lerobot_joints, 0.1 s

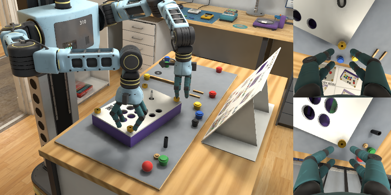R joints 98 29 -94 74 -88 93 -160, 569 -168 117, 4 -8 -100, 91 41 0, 37, tips 19 -27 131, 19 26 131, -19 27 131, -19 -26 131. L joints 112 18 -119 67 -67 77 158, 588 127 118, 7 3 -100, -44 90 -1, 36, tips 19 26 131, 19 -26 131, -19 -26 131, -19 27 131. Torso joints 657. Base. Camera 1082 -743 679, -52 68 -52, 78 63 3
{"right_j1.pos": 97.8, "right_j2.pos": 29.1, "right_j3.pos": -94.2, "right_j4.pos": 73.9, "right_j5.pos": -88.0, "right_j6.pos": 93.0, "right_j7.pos": -159.9, "right_grip.pos": 33, "right_thumb_x.pos": 18.5, "right_thumb_y.pos": -26.6, "right_thumb_z.pos": 130.9, "right_index_x.pos": 18.6, "right_index_y.pos": 26.2, "right_index_z.pos": 131.4, "right_middle_x.pos": -18.6, "right_middle_y.pos": 26.6, "right_middle_z.pos": 131.1, "right_ring_x.pos": -18.6, "right_ring_y.pos": -26.3, "right_ring_z.pos": 131.1, "left_j1.pos": 111.7, "left_j2.pos": 18.4, "left_j3.pos": -118.7, "left_j4.pos": 67.1, "left_j5.pos": -66.6, "left_j6.pos": 77.3, "left_j7.pos": 157.8, "left_grip.pos": 33, "left_thumb_x.pos": 18.6, "left_thumb_y.pos": 26.4, "left_thumb_z.pos": 131.2, "left_index_x.pos": 18.6, "left_index_y.pos": -26.2, "left_index_z.pos": 131.4, "left_middle_x.pos": -18.6, "left_middle_y.pos": -26.4, "left_middle_z.pos": 131.1, "left_ring_x.pos": -18.6, "left_ring_y.pos": 26.8, "left_ring_z.pos": 131.0, "t1.pos": 657.1, "forward.pos": 0.0, "left.pos": 0.0, "turn_left.pos": 0.0}

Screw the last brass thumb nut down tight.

{"right_j1.pos": 95.5, "right_j2.pos": 29.2, "right_j3.pos": -95.1, "right_j4.pos": 74.3, "right_j5.pos": -89.3, "right_j6.pos": 90.5, "right_j7.pos": -159.5, "right_grip.pos": 32, "right_thumb_x.pos": 18.5, "right_thumb_y.pos": -26.4, "right_thumb_z.pos": 131.7, "right_index_x.pos": 18.6, "right_index_y.pos": 26.3, "right_index_z.pos": 131.3, "right_middle_x.pos": -18.6, "right_middle_y.pos": 26.0, "right_middle_z.pos": 131.0, "right_ring_x.pos": -18.6, "right_ring_y.pos": -26.3, "right_ring_z.pos": 131.1, "left_j1.pos": 109.7, "left_j2.pos": 18.4, "left_j3.pos": -119.6, "left_j4.pos": 68.3, "left_j5.pos": -67.9, "left_j6.pos": 74.7, "left_j7.pos": 158.9, "left_grip.pos": 33, "left_thumb_x.pos": 18.9, "left_thumb_y.pos": 26.2, "left_thumb_z.pos": 131.1, "left_index_x.pos": 18.6, "left_index_y.pos": -25.8, "left_index_z.pos": 131.4, "left_middle_x.pos": -18.6, "left_middle_y.pos": -26.2, "left_middle_z.pos": 131.1, "left_ring_x.pos": -18.6, "left_ring_y.pos": 26.2, "left_ring_z.pos": 131.0, "t1.pos": 657.1, "forward.pos": 0.0, "left.pos": 0.1, "turn_left.pos": 0.0}
